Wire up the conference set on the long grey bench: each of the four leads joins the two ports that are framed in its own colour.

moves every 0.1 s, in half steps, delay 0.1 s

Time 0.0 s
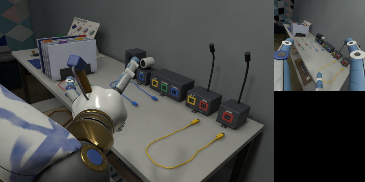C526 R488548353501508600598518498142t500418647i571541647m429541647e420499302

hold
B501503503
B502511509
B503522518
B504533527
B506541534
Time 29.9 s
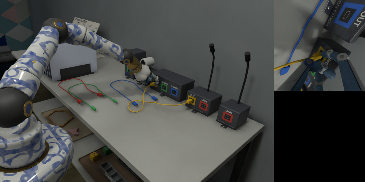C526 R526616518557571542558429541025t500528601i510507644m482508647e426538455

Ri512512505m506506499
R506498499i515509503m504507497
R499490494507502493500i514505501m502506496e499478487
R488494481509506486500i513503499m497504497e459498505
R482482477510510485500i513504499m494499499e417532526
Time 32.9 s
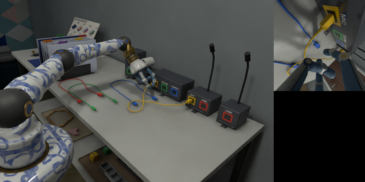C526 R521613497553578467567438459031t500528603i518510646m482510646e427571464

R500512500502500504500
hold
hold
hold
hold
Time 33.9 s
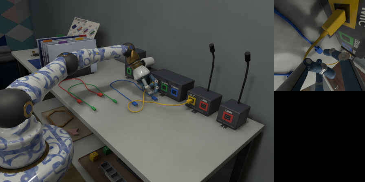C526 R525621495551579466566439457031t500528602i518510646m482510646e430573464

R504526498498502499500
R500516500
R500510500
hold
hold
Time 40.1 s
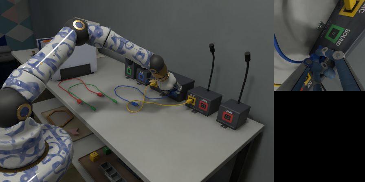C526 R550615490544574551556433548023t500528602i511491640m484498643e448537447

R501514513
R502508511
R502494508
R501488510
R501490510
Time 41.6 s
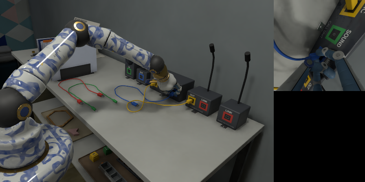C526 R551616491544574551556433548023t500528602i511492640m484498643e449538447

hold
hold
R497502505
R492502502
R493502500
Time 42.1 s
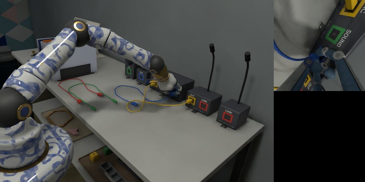C526 R550616491544574551556433548023t500528602i511492640m484498643e448538447

R493500500
hold
hold
hold
hold
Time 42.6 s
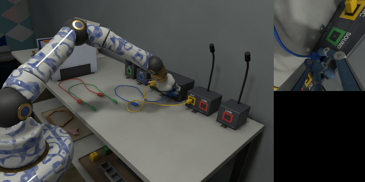C526 R549616491544574551556433548022t500528602i513496642m485501644e448537447

R492498490
R487496480
R485494479
R489496484
R493498489
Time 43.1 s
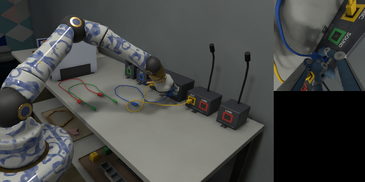C526 R546615487544573552556433548022t500528602i513497643m485502644e446534446

R497498493
hold
hold
R492500495499510502500
R484502492501522503500
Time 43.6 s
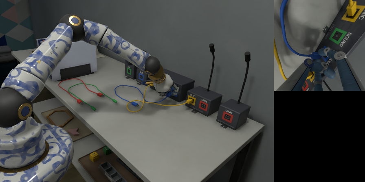C526 R546615486544574551557433548022t500528602i513497643m485502644e445533445

R480504494500534504500
R482508498498542506500e453508525
R483510504498548506500e448522533
R484510506498548506500e449538539
R487510506498548506500
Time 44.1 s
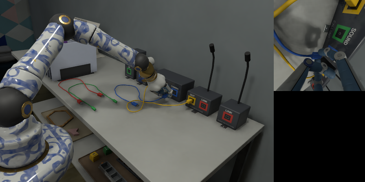C526 R541617484556576532573436525022t500528602i513497643m485502644e435533450

R489514507498548506500
R487520509500548504500
R487526509500544504500
R490526505501528503500
R494524501
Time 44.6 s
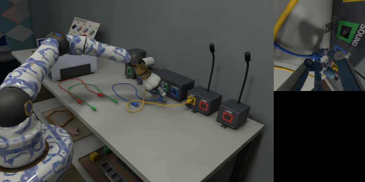C526 R538622485560580506580440494022t500528602i513497643m485502644e424552461

R498516499
R500508500
hold
hold
hold
R500500500i502504499m501501498
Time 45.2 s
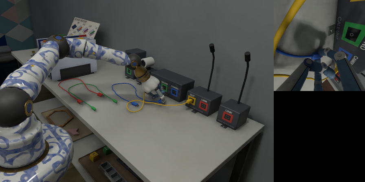C526 R538625486560580506580440492022t500528603i513497643m485502644e423555462

Rt500500499i510506498m490506498
hold
Ri510505498m490505498
Ri505507502m497503502
Rt500500501i499506505m503502504
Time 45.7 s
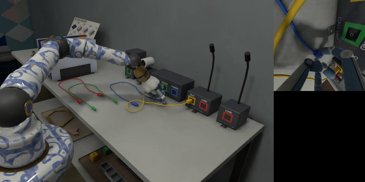C526 R538625486560580506580440492036t500528602i524504641m476508642e423555462

Ri494504504m506501504
Ri494502503m505501502
hold
Ri498501501m502500500
hold
hold
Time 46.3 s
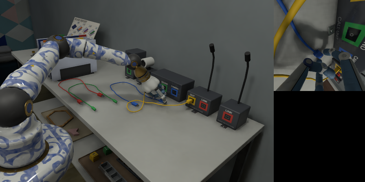C526 R538625486560580506580440492031t500528602i519510646m481510646e423555462

R499494502498508503500
R495488504497516505500
R495490508497522508500
R495492508496526510500
R497494505495528508500
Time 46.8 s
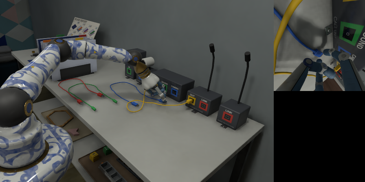C526 R537623486557582496581444482031t500528603i518510646m482510646e424559463

R495496504495528508500e529534502
R495500504496530510500
R496506507497528508500
R497512505497518505500
R496514502
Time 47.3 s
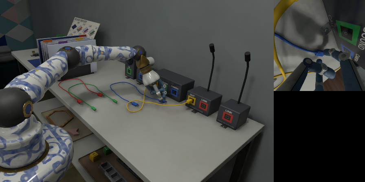C526 R535623487548585479577448464031t500528602i518510646m482510646e433567463

R497512501
R499508502
R500504500
hold
Rm500501501
hold
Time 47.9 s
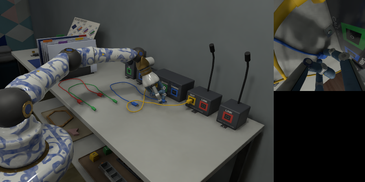C526 R535626488547586478577448463031t500528602i518510646m482510646e434568463

Ri491495500
Ri482490492m503498500
Ri481489490m516490495
Ri485491493
Ri480491486
Ri478495485
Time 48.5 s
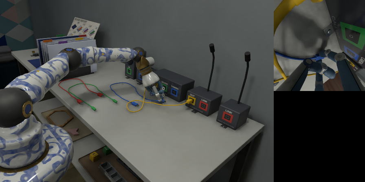C526 R535625487547585478577448463023t500528602i510501644m482509648e434568463

Rm516493493
Ri480499488
Ri482501490
Ri483502491m516491492
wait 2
Ri512507501m499503497
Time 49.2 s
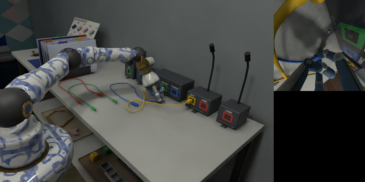C526 R535625488547585478577448463022t500528602i508497641m481509649e434568463

Ri510506499m496506497
Ri510506499m495508497
Rt500500499i513508501m498503498
Ri506507505m502498501
Ri501505505m503495501
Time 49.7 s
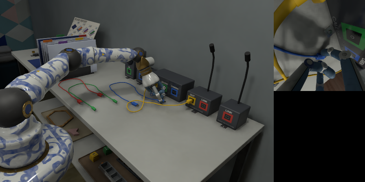C526 R535626488547586478577448463034t500528602i519504640m478516645e434568463

Ri496503504m503496501
Ri496501502
Rt500500501
hold
hold
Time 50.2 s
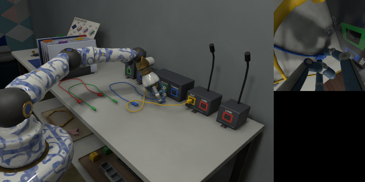C526 R535626488547586478577448463031t500528602i519510646m482511646e434568463

R496500500499496497500
R491498499498492496500
R492498502498492496500
R496500500499494497500
hold
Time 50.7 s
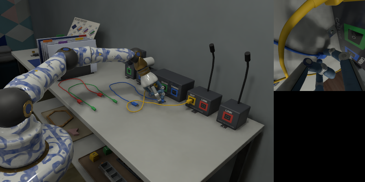C526 R534625488550584479578446468031t500528602i519510646m482511646e430568463

hold
hold
hold
Ri485492496m515491496
Ri482491492m517490492
Ri482491491m518489491
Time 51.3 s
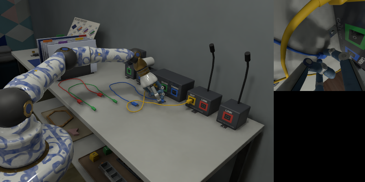C526 R533626488550584480578446468028t500528603i516509646m484509646e429568464

Ri478492487m521490487
Ri479494488m521493488
Ri479496489
Rm520495489
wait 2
R497482498
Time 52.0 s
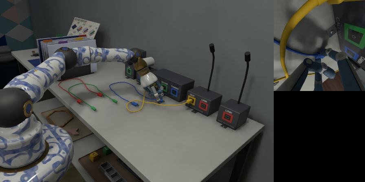C526 R534625487550584480578446468022t500528603i514502644m486503645e429568464

R497460493500496500500
R501450487498478499500
R507456485498460499500e468452494
R510468485499450497500e473442490
R513480483499446497500e486430481
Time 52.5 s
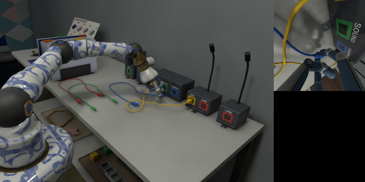C526 R534616486553584488582445481022t500528603i514502644m485502645e425560463

R513488483499442497500
R515492484499442497500
R520496484499442497500
R521498485499442497500e555424447
R519498488499448497500
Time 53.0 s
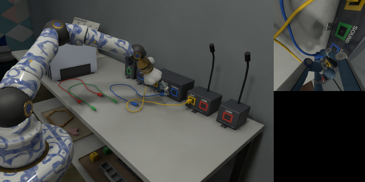C526 R538614482554583517579444525022t500528603i514502644m485502644e428538454

R519500493499454497500
R522500500501466498500
R524502503501478498500
R519504507500488500500
R511502505
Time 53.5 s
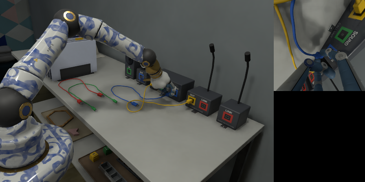C526 R543614482546581536563442551022t500528602i514502644m485502644e442529444

R505500503
R502500501
hold
hold
R498500506500498500500
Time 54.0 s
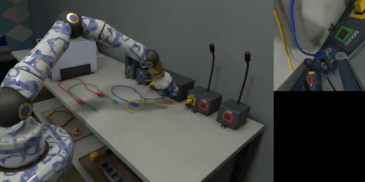C526 R545614483545582537563442552022t500528603i514502644m485502644e444530444

R500502512
R500504514498496499500
R500504512
R501502510499498502500
R502502511
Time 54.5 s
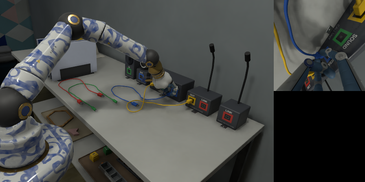C526 R545615486544582537561443554022t500528603i514502644m485502644e444532445

R505502508
R506500506
R508498505
R510500506
R512500510
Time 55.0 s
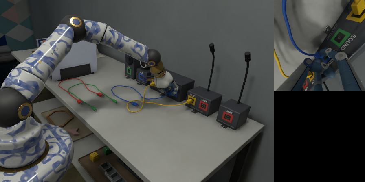C526 R546616488543582537562443555022t500528603i514502644m485502644e446534446

R513500513
R515500514
R515500514
R513502513
hold
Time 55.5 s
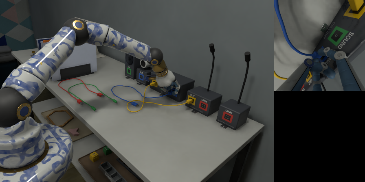C526 R549615490543582537562443555022t500528602i513496642m486495642e448537447

R507504507
hold
hold
R507500507
R507496507
hold
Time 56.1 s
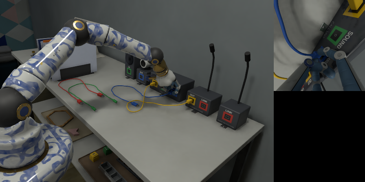C526 R549615491543582537562443555023t500528603i514495641m486494641e448537447

hold
R507510504e501512506
R507516504
R507514507
hold
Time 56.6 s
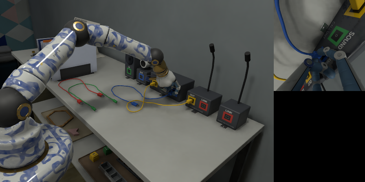C526 R549616491543582537562443555023t500528602i514495641m486494641e448538448

R507498507
R507492507
R507492507
R507500507
R506508506
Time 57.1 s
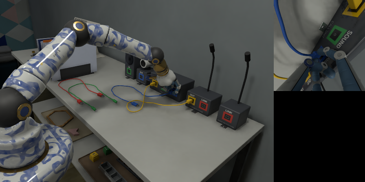C526 R550615491543583537562444555023t500528603i514494641m486494641e448538447

R506514506
R507514504
R507508504
R506502506
R506500506
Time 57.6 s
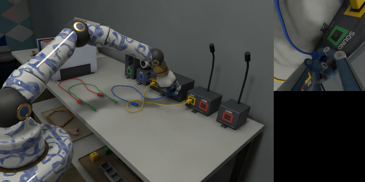C526 R550616491543582537562443555023t500528602i514495641m486494641e449538448

R504500505
R505502503
hold
hold
R500504500
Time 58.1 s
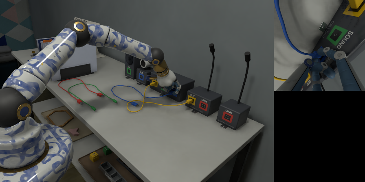C526 R550615491543582537562443555023t500528603i514495642m486494641e449538447

R494504494
R493502493
R493502496
R495500497
hold
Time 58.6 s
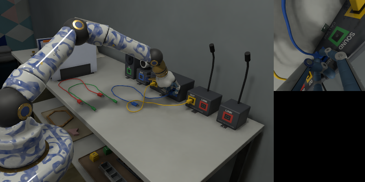C526 R549616490543582537562443554022t500528602i514500644m486500644e447536447

hold
Ri500502498m501502498
Ri510506498m490506498
hold
Rt500500499i510505497m490505497
Ri503504502m497505502
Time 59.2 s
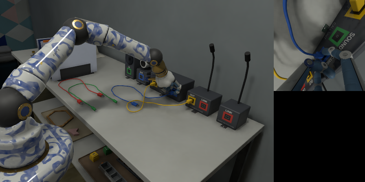C526 R548615490543582537562443555032t500528603i521505642m478505642e447536447

Ri498503504m502504504
Ri494502504m506502504
Ri495501503m505501503
Rt500500501
Ri499501501m502501501
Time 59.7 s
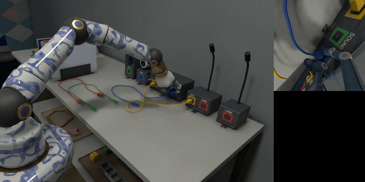C526 R548615490543582537562443555032t500528602i519510646m480510646e447536447

Ri499501500
hold
R498498499502500497500
R492480495510498488500
R477462488519502477500e467436470
R456452484522520473500e436428471
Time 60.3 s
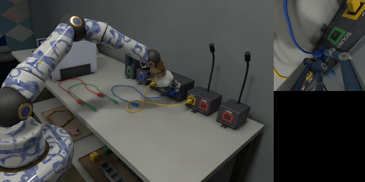C526 R547613489548577542557436552031t500528603i518511646m482511647e446533445

R439454485519540474500
R432466488511556479500
R432480492507568485500
R437488498503572492500e464480489
R441490500501574498500e498488489
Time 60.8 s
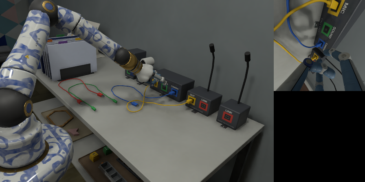C526 R532603485577560521558420516031t500528603i518511646m482511647e424521443

R440494502501572506500e508508505
R440498505502572511500e515526521
R443500504505572515500e529534528
R444504502506572516500e549538524
R447506502509572515500e561542520
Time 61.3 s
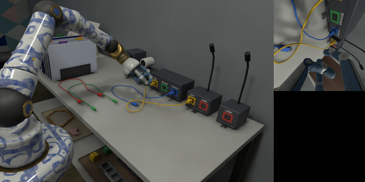C526 R515602484569567471562426474031t500528603i518511646m482511647e426523444

R450510501510570514500e565546517
R451516502511566512500e561544513
R458524499512556510500e551534506
R469532497512536508500e538518500
R479536499508516505500e526506493
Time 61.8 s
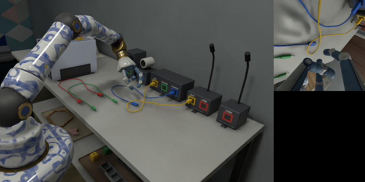C526 R500607483536577448544437436031t500528603i518511646m482511647e440532448

R491528499505506503500e519502493
R500516500503504502500e513502494
Re508500495
hold
hold
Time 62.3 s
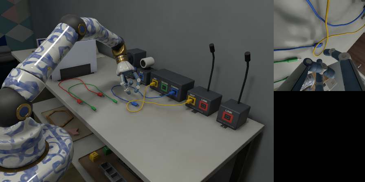C526 R498612483532580449542440432031t500528603i518511646m482511647e444533446

hold
R500500500
hold
R496504500500494500500
R490508501500484500500e501482487
R486514500500476500500e500476481
R487518499502470501500
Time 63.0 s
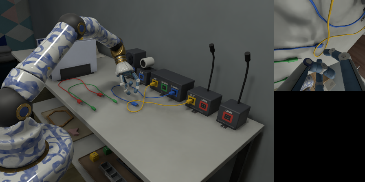C526 R497613483534580451546440435031t500528603i518511646m482511647e444532445

R488522500502468501500
R491528499500470500500
R496534500500478500500
R497532501
R498528499
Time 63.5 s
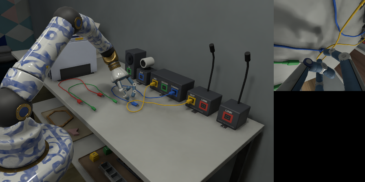C526 R495620483546580461562440449031t500528603i518511646m482511647e442527442

R500522500
R505512496
R511504490
R517500485
R520500484
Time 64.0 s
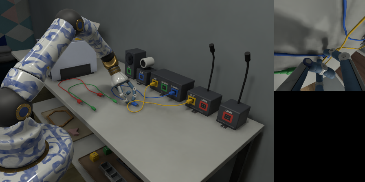C526 R496625482546580462562441449031t500528603i518511646m482511647e443528443

R519500486
R515500488
R511500490
R506500494
hold
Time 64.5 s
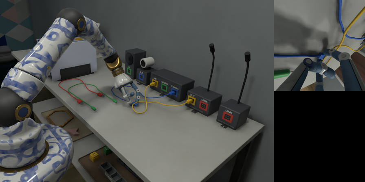C526 R500626479546580462562441449031t500528603i518511646m482511647e445528442

hold
Ri491495500m508495500
Ri482490492m518489491
Ri482489491m519489490
Ri480489488m520489488
R500502500i480493489m520493490
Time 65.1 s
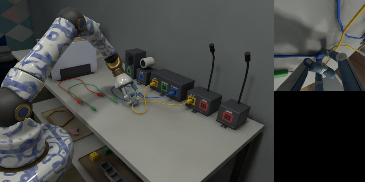C526 R501625478546580462562440449023t500528603i514505646m485506646e445527441

Rm519495490
Ri481496490
hold
hold
R482496517
R465486537500498500500
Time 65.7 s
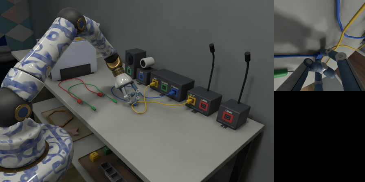C526 R501625478546580462562440449022t500528603i514503645m486504645e445527441

R459462557501486498500
R462444571499468497500e463486505
R474440574498450499500e465478495
R490446572498438499500
R501458565499432497500
